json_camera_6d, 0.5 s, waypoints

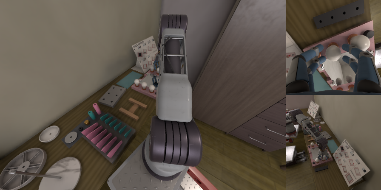R 157 -253 930, 0 70 71, 59 58 -57, 47, tips 19 -33 146, 18 30 146, -18 34 146, -18 -30 146. Base. Camera 571, 0 -70 -72
{"arm": {"position": [0.157, -0.253, 0.930], "rotation": [0.810, -0.420, 0.410, 0.587, 0.578, -0.567], "gripper": 0.047, "thumb": [0.019, -0.033, 0.146], "index": [0.018, 0.030, 0.146], "middle": [-0.018, 0.034, 0.146], "ring": [-0.018, -0.030, 0.146]}, "base": [0.000, 0.000, 0.000]}

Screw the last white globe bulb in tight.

{"arm": {"position": [0.157, -0.288, 0.866], "rotation": [0.815, -0.414, 0.404, 0.579, 0.581, -0.572], "gripper": 0.051, "thumb": [0.019, -0.033, 0.146], "index": [0.018, 0.034, 0.147], "middle": [-0.018, 0.034, 0.146], "ring": [-0.018, -0.034, 0.147]}, "base": [0.000, 0.000, 0.000]}
